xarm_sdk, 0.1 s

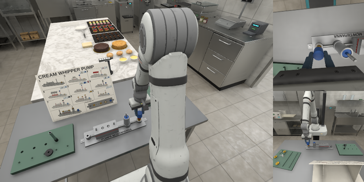R 439 -75 90, 0 0 -100, 0 100 0, 32. Base. Camera 0 120 715, 68 -27 -68, -37 -93 0
arm.set_servo_cartesian([439.5, -75.2, 89.9, -180.0, 0.2, 179.9])
arm.set_gripper_position(247)
base.move(0.0, 0.0, 0.0)

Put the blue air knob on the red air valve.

arm.set_servo_cartesian([437.6, -72.2, 80.6, -180.0, 0.2, 179.9])
arm.set_gripper_position(171)
